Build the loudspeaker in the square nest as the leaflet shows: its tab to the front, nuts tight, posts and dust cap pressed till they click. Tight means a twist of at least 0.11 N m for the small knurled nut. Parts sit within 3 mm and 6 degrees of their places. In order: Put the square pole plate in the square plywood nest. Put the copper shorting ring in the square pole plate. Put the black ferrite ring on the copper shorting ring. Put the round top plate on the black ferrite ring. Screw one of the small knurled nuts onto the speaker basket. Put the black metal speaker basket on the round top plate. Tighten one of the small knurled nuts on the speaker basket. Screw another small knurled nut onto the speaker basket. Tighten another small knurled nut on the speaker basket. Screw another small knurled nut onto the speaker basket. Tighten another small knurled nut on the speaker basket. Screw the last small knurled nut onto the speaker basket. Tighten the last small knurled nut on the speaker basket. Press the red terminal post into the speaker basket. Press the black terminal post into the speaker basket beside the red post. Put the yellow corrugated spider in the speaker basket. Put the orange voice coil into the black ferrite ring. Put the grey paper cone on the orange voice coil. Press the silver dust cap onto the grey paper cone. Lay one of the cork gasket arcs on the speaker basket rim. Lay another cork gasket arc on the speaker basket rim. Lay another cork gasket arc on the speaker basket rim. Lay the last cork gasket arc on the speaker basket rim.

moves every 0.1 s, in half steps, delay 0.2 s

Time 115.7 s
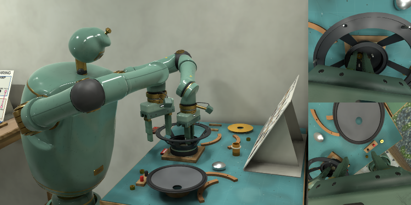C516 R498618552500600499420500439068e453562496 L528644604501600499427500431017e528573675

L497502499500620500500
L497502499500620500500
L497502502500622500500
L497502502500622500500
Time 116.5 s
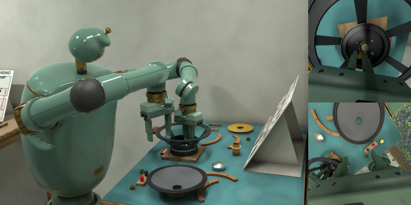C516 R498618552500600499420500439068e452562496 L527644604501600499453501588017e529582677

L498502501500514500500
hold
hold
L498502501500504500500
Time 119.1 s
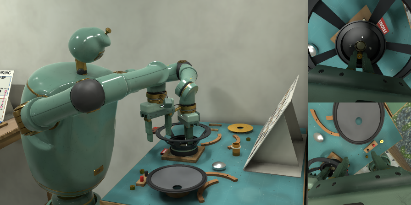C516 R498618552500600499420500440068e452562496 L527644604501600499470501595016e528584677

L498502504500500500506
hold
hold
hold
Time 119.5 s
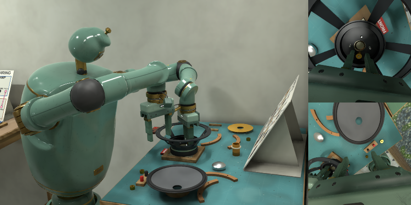C516 R498618552500600499420500439068e453562496 L527644605501600499470501595031e528584678

hold
hold
hold
L500496500
L503476501500496500500
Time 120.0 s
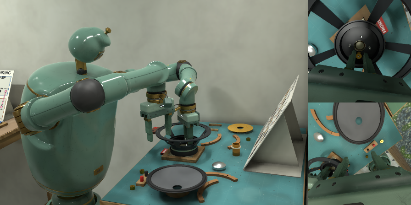C516 R498618552500600499420500439068e452562496 L527644605501600499470501595022e528584678

L508452502500490500508
L521430508500474500500
L540418516500456500500e487448513
L559430521501436502500
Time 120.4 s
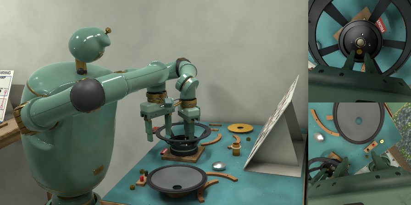C516 R498618552500600499420500439068e452562496 L529634605501600499462501592030e527579679

L575450525501420502500
L585480529500410500500
L589498533500404500500
L589516533502402499500
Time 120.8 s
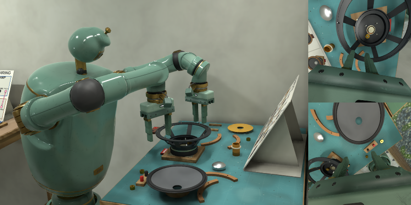C516 R498618552500600499420500439068e452562496 L547623611500600499414501551030e525572681

L591528532502402499500
L591542532502402499500
L591552532502402499500
L588558531501404497500e512510477
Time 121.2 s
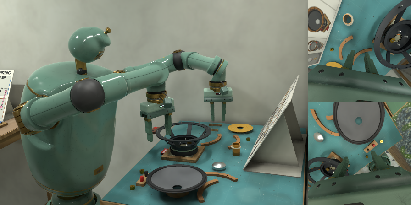C516 R498618552500600499420500439068e452562496 L564628617500600499400500491030e526573680

L589560533501406497500
L588556531501408497500
L582554528499412498500
L565544524501430497500
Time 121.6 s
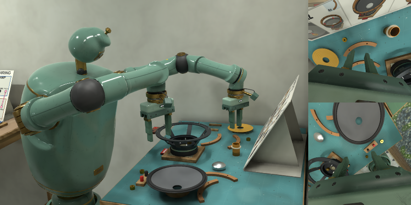C516 R498618552500600499420500439068e452562496 L585640625500600499435499424030e529576673

L545532517501452497500
L523518507501474497500
L507508500
hold
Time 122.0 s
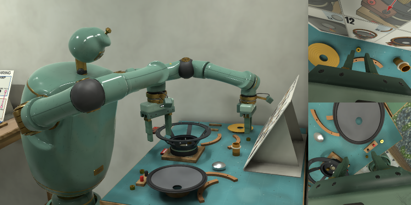C516 R498618552500600499420500439068e453562496 L593646628500600499461500408030e532580666

hold
L498502501500500500500
hold
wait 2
L499518503
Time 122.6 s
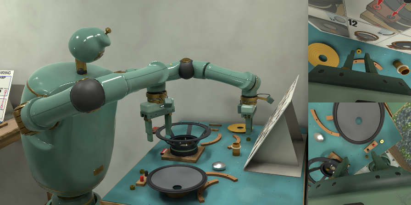C516 R498618552500600499420500439068e453562496 L593646628501600500461500408030e532580666

L498534504
L498538504
L499530503
L500522500
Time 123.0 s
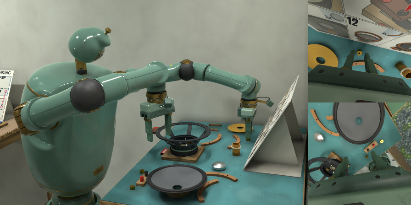C516 R498618552500600499420500439068e453562496 L593652628501600500461500408030e532583666

L500514500
hold
hold
hold
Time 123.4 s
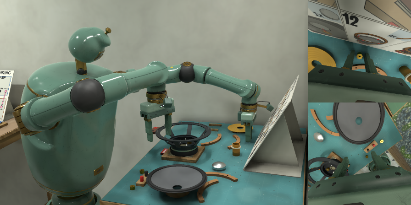C516 R498618552500600499420500439068e453562496 L593654628501600500461500408030e532584666

L497500499500500500470
hold
hold
hold
hold
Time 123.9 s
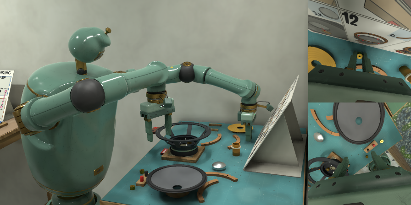C516 R498618552500600499420500439068e453562496 L593654628501600500461500408016e532584666

hold
L500474500
L500446500e497468502
L496418500
L486406496500496500500
L453422484500486500500
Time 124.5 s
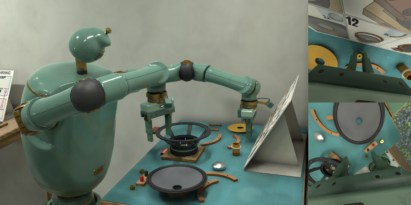C516 R498618552500600499420500439068e453562496 L593647628501600499461500408016e531579667

L417448470501476502500
L397464463499472503500
L393468461499470503500
L396470462499470503500e483478526
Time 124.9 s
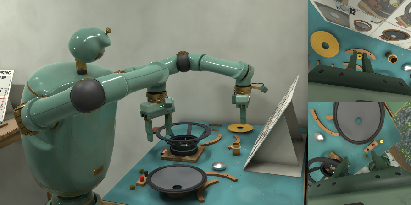C516 R498618552500600499420500439068e453562496 L579631623502600499475500403016e527570675

L395470460499470503500
L393472461499470503500
L391476462499470503500
L390488460499468503500
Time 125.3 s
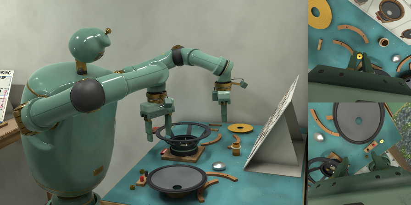C516 R498618552500600499420500439068e453562496 L560625616502600499494499400016e523565680

L393504461499470503500
L399530462499472503500e506494483
L405550465499472503500e515510475
L409560468499472503500e517506462
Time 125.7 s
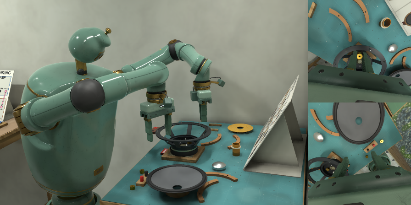C516 R498618552500600499420500439068e453562496 L538624608502600499515499401016e522560678

L414558469499476503500
L432546475498482501500
L450534483498486501500
L473520490
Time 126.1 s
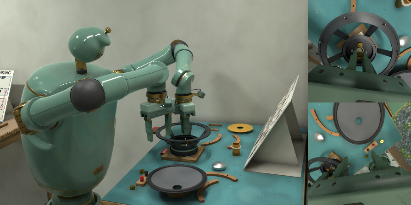C516 R498618552500600499420500439068e452562496 L519636600501600499534499406016e525560670

hold
L497502499
hold
hold
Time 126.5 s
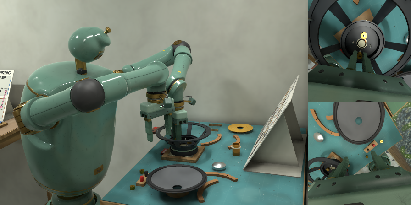C516 R498618552500600499420500439068e452562496 L515639599500600498537498407016e526560668

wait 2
L500510500502498499500
L500516500
L499518498
L500514500
L500510500
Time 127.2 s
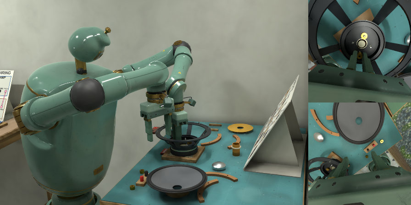C516 R498618552500600499420500439068e452562496 L515641599501600499538499408016e527561667

hold
hold
L498500501
hold
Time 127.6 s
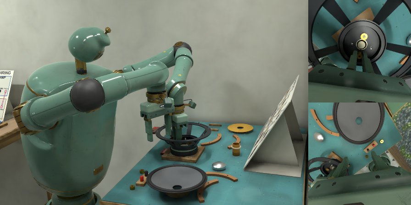C516 R498618552500600499420500439068e452562496 L516642599501600499538499408016e527562666

L498506501499500498500
L500510500501500497500
L500510500
L500504500502508499500
L497504499500548500500
L497504499499592503500
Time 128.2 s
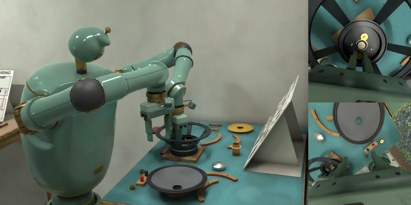C516 R498618552500600499420500439068e452562496 L516643599502600500536499407016e527562666

L497504499499614503500
L497504499500620500500
L498502501500620500500
L498502501500618500500
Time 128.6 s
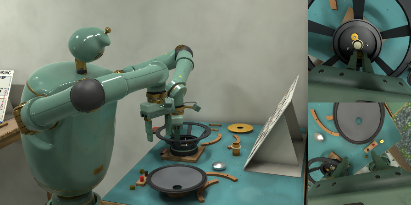C516 R498618552500600499420500439068e452562496 L516643599501600499464500407016e529568667

L498502501500618500500
L498502501500618500500
L498502501500618500500
L498502501500620500500
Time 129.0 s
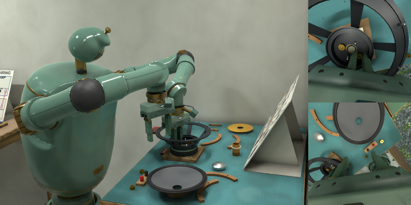C516 R498618552500600499420500440068e452562496 L515643598501600499406500466016e530574669

L499502503500618500500
L499502503500616500500
L499502503500616500500
L499502503500618500500
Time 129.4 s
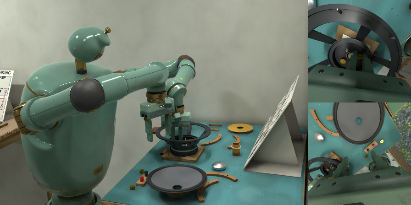C516 R498618552500600499420500439068e452562496 L515643598500600499413501549016e530579670

L501502502501620497500
L502502503501620497500
L502502503500618500500
L502502503500616500500
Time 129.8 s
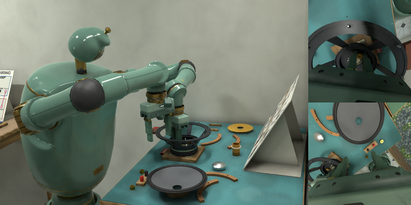C516 R498618552500600499420500439068e452562496 L515643599501600499470501595016e531585670

L503502501499616498500
L503502501499618498500
L503502501499618498500
L503502501499618498500
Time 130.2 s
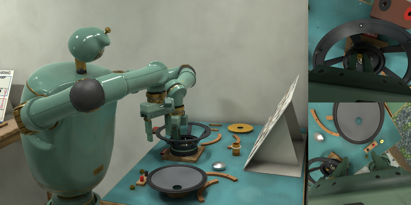C516 R498618552500600499420500439068e452562496 L515643599500600499552500585016e531590670

L503502501499618498500
L503502501499616498500
L502502499500616500500
L502502499500618500500
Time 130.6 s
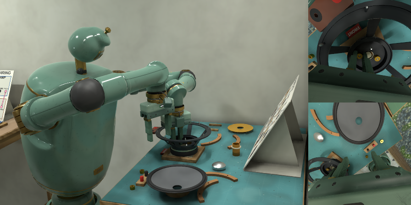C516 R498618552500600499420500439068e452562496 L515643599500600499599500516016e531596670

L502502499499618498500
L502502499499610498500
L502502499500572500500
hold
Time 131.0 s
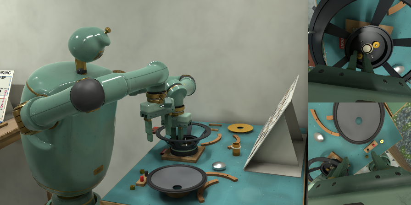C516 R498618552500600499420500439068e452562496 L515643599501600499577499437016e530602670

L500502500499504498500
hold
hold
L500502500500500500515
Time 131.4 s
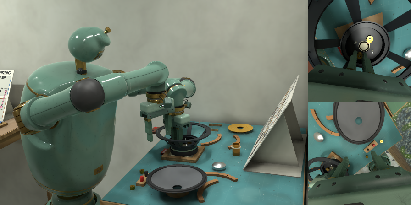C516 R498618552500600499420500439068e452562496 L515643599501600499562499422016e530602669

L500502500500500500503
hold
hold
L498498501500498500500
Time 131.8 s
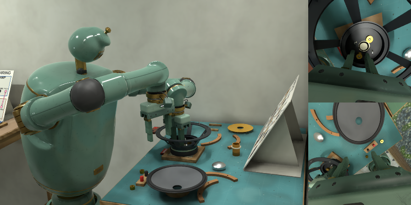C516 R498618552500600499420500439068e452562496 L516643599501600499562499422019e530602669

L498488501500494500500
L500476500500482500500
L500480500500446500500
L498490501500408500500
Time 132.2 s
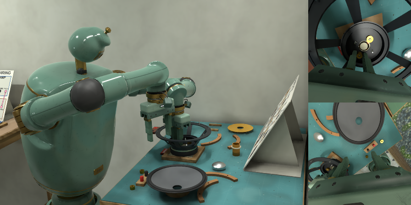C516 R498618552500600499420500439068e452562496 L516641599501600499567499426019e530600669

L498498501500388500500
L498500501500386500500
L497500499500384500500
L497500499499384498500
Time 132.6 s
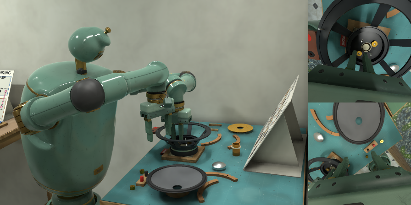C516 R498618552500600499420500439068e452562496 L515639599500600499599500489019e531593670

L498500501499384498500
L498502501500386500500
L500502500498384501500
L499500498500384500500
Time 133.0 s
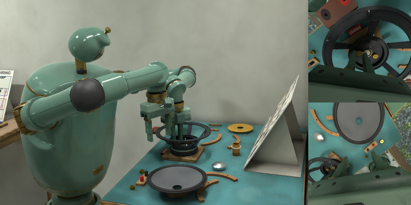C516 R498618552500600499420500439068e452562496 L515639599501600499574500568019e531587670

L498500501500384500500
L498500501500386500500
L498502501500384500500
L499502498500384500500
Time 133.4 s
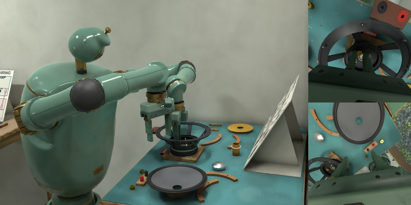C516 R498618552500600499420500439068e452562496 L515639599501600499499501600019e531582671

L499500498500386500500
L499500498500386500500
L498502501500386500500
L498502501500384500504
